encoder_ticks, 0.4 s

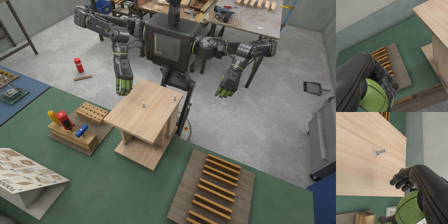R joints 117 31 -94 104 89 -69 11, 487 -50 1174, 25 -29 -93, 53 84 -12, 67, tips 15 6 124, 20 88 125, 4 88 125, -12 89 122, -27 88 110. L joints 77 113 -50 134 104 -68 35, 307 363 1158, 3 -23 -97, -100 -7 -1, 0, tips 21 -44 80, 18 -48 125, 7 -44 74, -10 -40 67, -22 -39 59. Torso joints 458. Base. Camera 995 379 1778, -60 -22 -77, -41 91 6
3381,2396,978,3229,3056,1261,2176,67,15,6,124,20,88,125,4,88,125,-12,89,122,-27,88,110,2929,3332,1481,3568,3236,1274,2446,0,21,-44,80,18,-48,125,7,-44,74,-10,-40,67,-22,-39,59,458,0,0,2048

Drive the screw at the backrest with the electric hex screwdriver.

3328,2552,931,3280,2952,1374,2018,67,15,6,124,21,88,125,4,88,125,-13,89,122,-28,91,108,2928,3333,1478,3567,3236,1276,2444,0,21,-45,81,17,-48,124,7,-44,74,-10,-40,66,-22,-39,60,458,0,0,2048
